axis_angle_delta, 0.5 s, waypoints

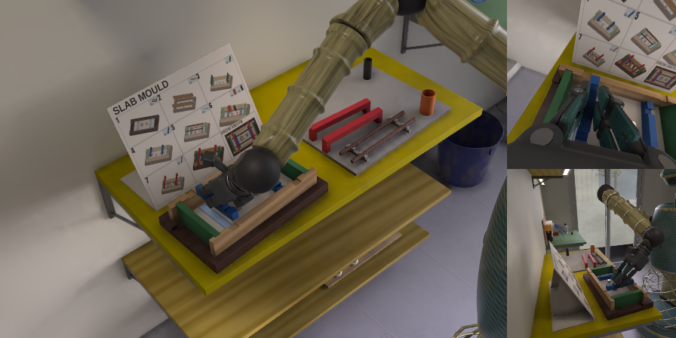R 725 247 103, 68 -10 -73, -14 -99 0, 16. Base. Camera -64 958 1141, 50 -54 -68, -77 -63 -7

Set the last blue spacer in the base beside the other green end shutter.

position: 0.2 0.0 -1.0; rotation: 0.01 -1.00 0.01 0.2; gripper: 0.0
base: 0.0 0.0 0.0
